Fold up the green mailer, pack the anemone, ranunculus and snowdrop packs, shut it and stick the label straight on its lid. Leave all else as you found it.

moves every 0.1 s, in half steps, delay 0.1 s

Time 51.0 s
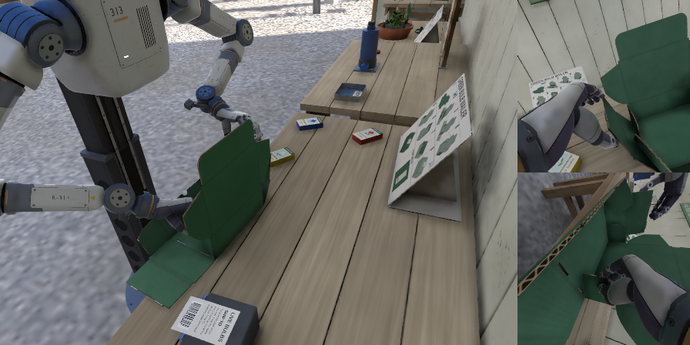C535 R450659410560568459557499582000t521548620i524559626m505556625r488553622l472555609e340590381 L475635478521574436422552535085t513503625i521403625m504403625r488403622l472403606e473583588

L476530453490504508500t503499500
Rt499525485r500498499 L486522472t503500500
L493512488t503501500
Lt503502500
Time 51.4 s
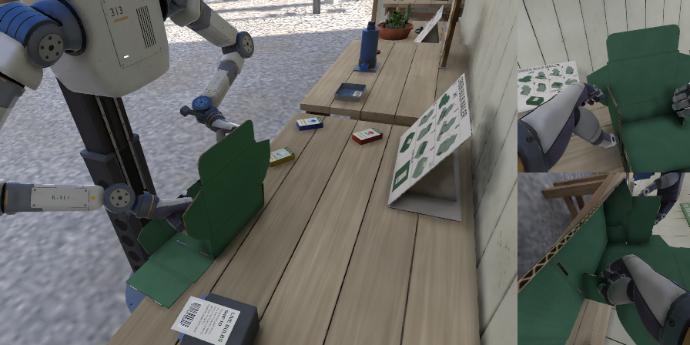C535 R450659410560568459557499582000t521548620i524559626m505556625r488553622l472555609e340590381 L471639469516571431420550533083t514501625i521403625m504403625r488403622l472403606e472589582

hold
L500500500t502503500
R497506497 L491510504495510495500t502502500
R492516492497500495500 L473528512487526487500t502502500
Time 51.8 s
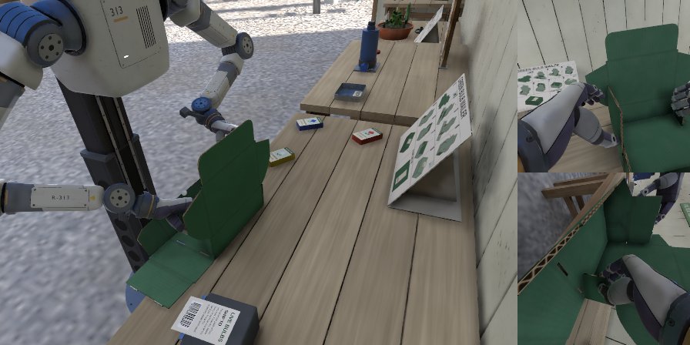C535 R450659410560568459557499582000t521548620i524559626m505556625r487553622l472555609e340590381 L470639469515571431420550533085t515503625i521403625m504403625r488403622l472403606e472589583

R490520489496500493500 L450550527482532479500
R492520490 L435566540483524476500t501501500
Rr501495498 L439562531482502490500t499500500e467542482
L456542504478476515500t498499500e456556469
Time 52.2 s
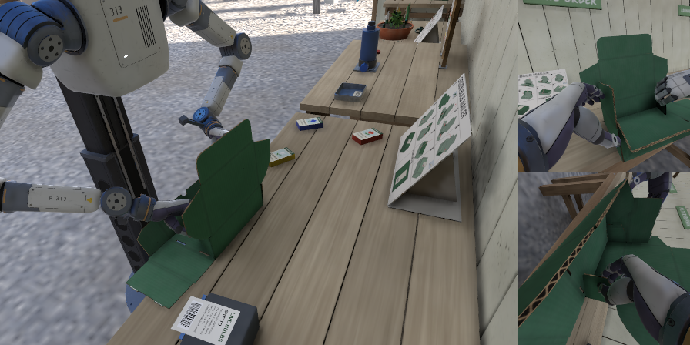C535 R449659409564565459556498583000t520548620i523559626m505557625r487554622l472555609e337591385 L460649475512561421435564540086t517504625i521403625m504403625r488403622l472403606e468592583

L475518484472462524500
R498516491 L487500478469460511500
L496488481473468492500
L504480484478480478500
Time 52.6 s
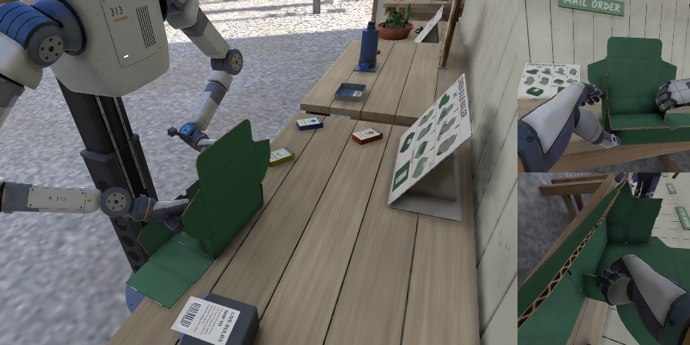C535 R449659409564565459556497583000t520548620i523559626m505557625r487554622l472555609e337591385 L455652473526546415423563510086t515504625i521403625m504403625r488403622l472403606e457604575

L516480483492492482500i500501500
L527486480504502499500
L533492475516506512500t501498500
L533494473519510515500
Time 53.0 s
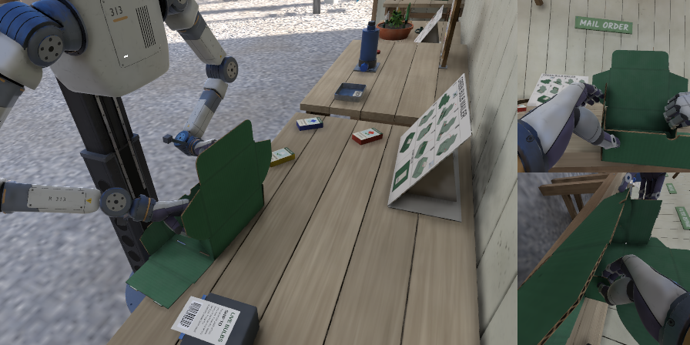C535 R449659409564565459556498583000t520548620i523559626m505557625r488554622l472555609e337591385 L459648470533541415427568504086t514505624i521403625m504403625r488403622l472403606e459604574

L524496477514510509500
L514498485507506504500t501497501i500500501
L504500493
hold
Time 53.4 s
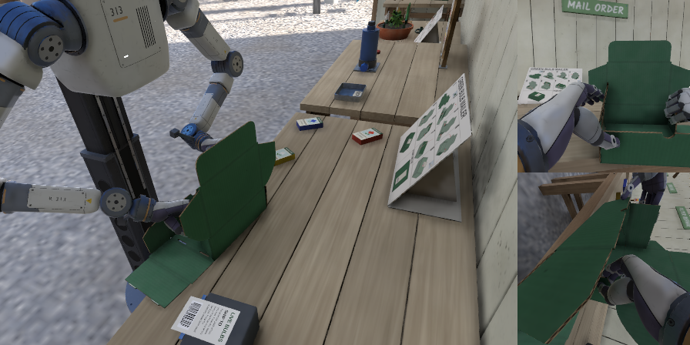C535 R449659409564565458556498583000t520548620i523559626m505556625r488553622l472555609e337591385 L462648467526549417424563513086t514504624i520402625m504403625r488403622l472403606e462602575

Lt502497500i501501500
R499514496501502504500 L501500496501504496500t501499500m500501500r500502500l500502501
R506502493506502512500 L502498492503514480500t501492501i501503500m500503500r500505500l500504502
R510490492510502519500 L501496488506526464500
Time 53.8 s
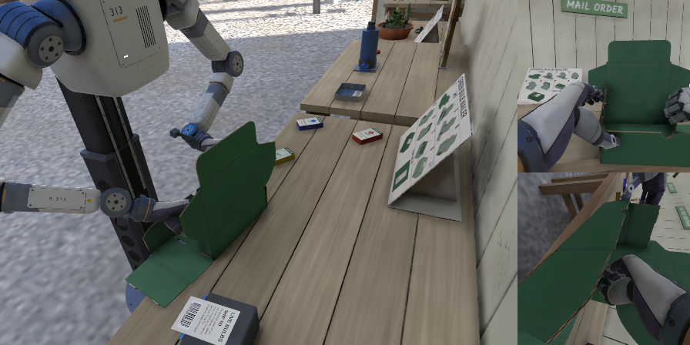C535 R449659409563566459557498582000t520548620i523559626m505556625r488553622l472555609e338590383 L462648467526549417425565515086t515504624i520403625m504404625r488404622l472404606e463601575

R510490492507500516500 L501496480523528462500t500491501i501504501m500503500r500504500l500503501
R505494495r500498499 L498498475542524471500m500503501r500503500l500502501e534476506
L492500473556518478500t499495500i500504500l500502501e527478506
L488504474563516478500m500502500r500502500e521486499
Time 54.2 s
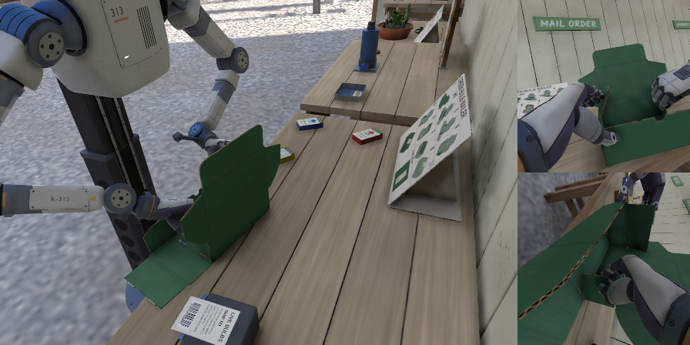C535 R451658408557572461557499582000t521548620i523560626m505555624r488551621l472555609e343587375 L463647463524560423445573540075t516497625i520406626m504408625r488409622l472407608e469597576

L488508473569516479500t499496500i501503500m500502500r500502500l500502501e520496486
L490512473574516480500t500496500i501503501m500502500r500503500l500502501e529504466
L489516475576518483500t500495500i501503501m500503500r500503500l500503501e538508441
L488518481574518484500i501503500e543510424
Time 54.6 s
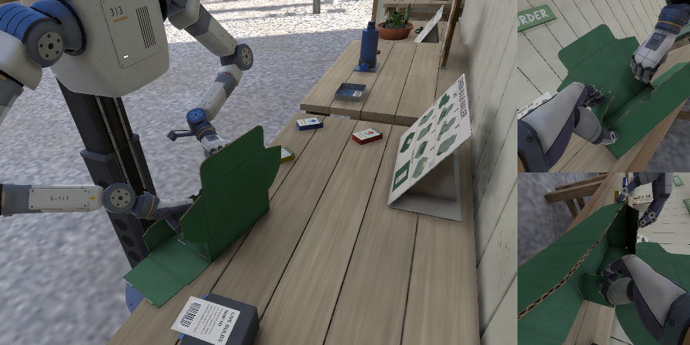C535 R450658408557572461557499582000t521548620i523560626m505555624r488551621l472555609e343587375 L460650459527585455460552575069t515494625i520409626m504410626r488412622l472410609e474597570

L490514489551512491500
Rr500501500 Lt500497500i501503500m500502500r500502500l500501500
L499506504506502499500t500495500i501504500m500503500
Rr500499500 Lt500494500i501506500m500504500l500500499
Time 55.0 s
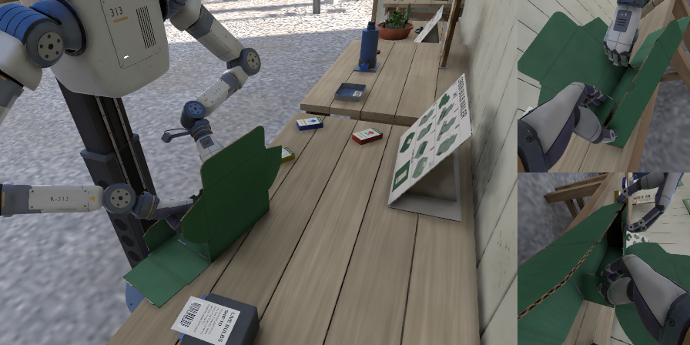C535 R450658408557572461557499582000t521548620i524560626m505555624r488552621l472555609e343587375 L459652458529593479467530590064t515490625i520410626m504413625r488414622l473414610e478598562

Rt498525485r501496498 Lt500493499i500507500r500503500l499500499
Lt500491499i500507500m500504500r500504500l499501498
Rr500499499 Lt500490498i500508499m500505499r500505500l499502498
Rr500498499 Lt500488498i500509499m500507499r500506500l500503498
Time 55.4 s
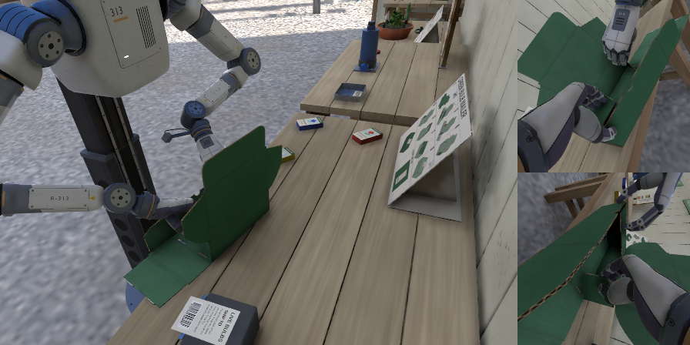C535 R450658408557572461557499582000t521548620i524560626m505555624r488551621l472555609e343587375 L459652459529593479468530590053t516485624i521416626m504417625r488418622l473418611e478598562

Lt500488498i500509499m500507499r500506500l500504499
Li500508500m500506500r500506500l500505500
Lt500495500m500504500r500505500l500505500
Lt500499500i500503500m500503500r500505500l500505500
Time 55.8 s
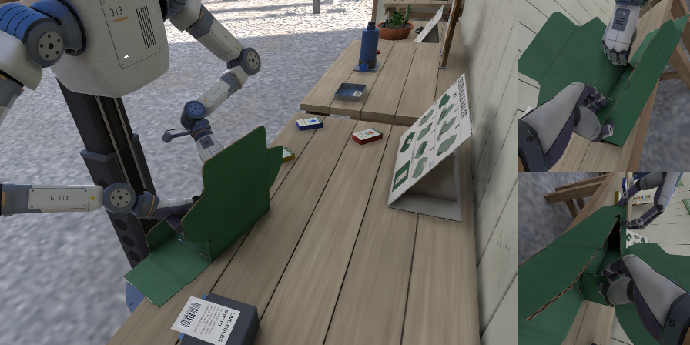C535 R450658408557572461557499582000t521548620i524560626m505555624r488551621l472555609e343587375 L459652459529593479468530590036t516476623i521424625m504425625r488425622l473424609e478598562

Lt500500501r500504500l500504500
R500504500499500498500 L505502497501500502500t500501500m500502500r500504500l500503500
R492516500491500488500 L516504493510504511500l500502500
R484526498484500480500 L525506491516510518500t500501500
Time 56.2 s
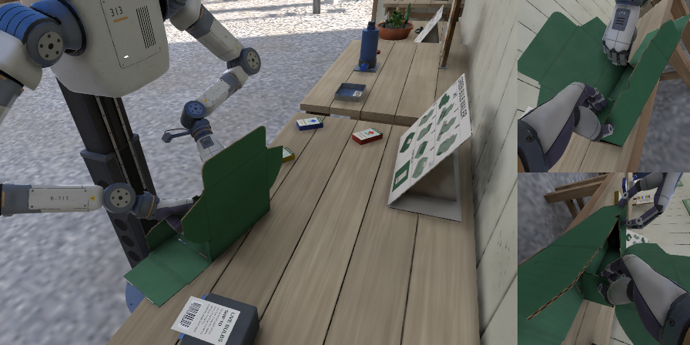C535 R450658408558571461557499582000t521548620i524560626m505555624r488551621l472555609e341588378 L459652458528594480468529590035t516477624i521426625m504428624r488431622l473428609e480597561

R484524498 L520508494522516522500t499503501i500498501m500497501r500497500l500497501
L511510498524520520500t499507501i500495501m500493501r500491500l500491501
R497516497498500501500 L504512499528528521500t499509500i500493500m500490501r500488500l500489500
L502514500532534522500t499506500i500496500m500493501r500492500l500493499e566442454
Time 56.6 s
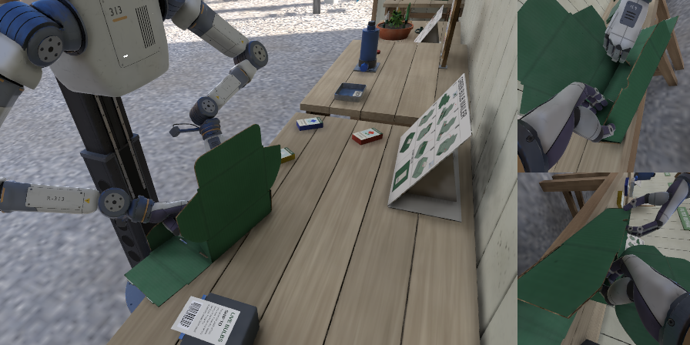C535 R449659408564563457557499582000t520548620i523560626m505556625r487553622l472555609e336591386 L461654458513599492476511596043t516482625i521423626m504425625r488426622l472423610e489590557

Rt501524485r501496498 L501512506532534522500m500495501e566436446
L502512511533530518500t499500500i500501500m500500501l500500499e556440445
L503510513530528511500t499499500m500501500r500501500l500501500
L505508515521528505500t499500500i501500500m500501500r500501500l500499500
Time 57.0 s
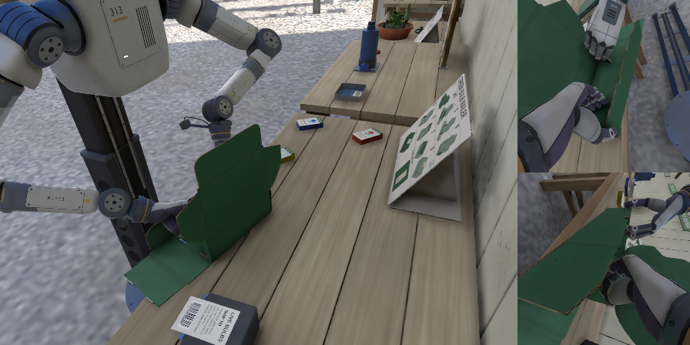C535 R449659408565563456557499583000t520548620i523560626m505556625r488553622l472555609e335591387 L461656460501599511498489599052t515487624i521420626m504420626r488418622l472418609e500578547

L507504524501534502500t500501500i500499500
L510504529486542505500t500498500i500501500m500501500r500504500l500501500
L516510520484556507500t501492499i500504499m500502499
L522516503490562506500t501484498i500508499m500505499r500507500l500505500e545412439
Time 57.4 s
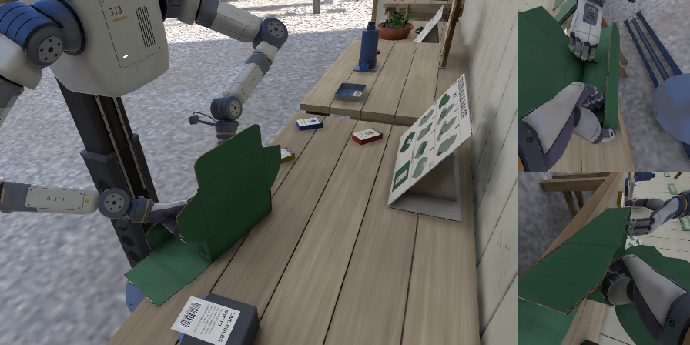C535 R449659408565563456556499583000t520548620i523560626m505556625r488553622l472555609e335591387 L462656465502599510524490597051t515486624i521421625m504419626r488418622l472418609e505569548

L526516488495556503500t501487498r500502500l500505500e545402396
L525514479495548503500t500495499i500503500m500504500r500501500l500505500
L523514479495538503500t496494499r500501500l500504500
L520510484498522500500t494490499
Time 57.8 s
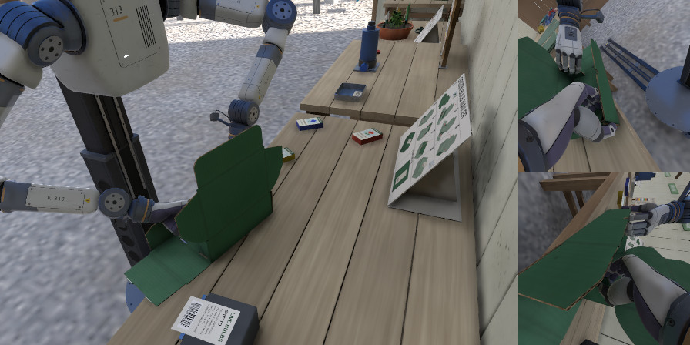C535 R449659408565562456557499582000t520548620i523560626m505556625r488552621l472555609e335591387 L466659463503600504557495582041t519481624i521427625m504423625r488422622l472424609e512550525

L512504491t497488498i500503500m500503500l500503500
L503500497500502500500t499489498i500505499m500504499r500502500
Li500506499l500502500
Lt498494499i500504500m500503500l500502500
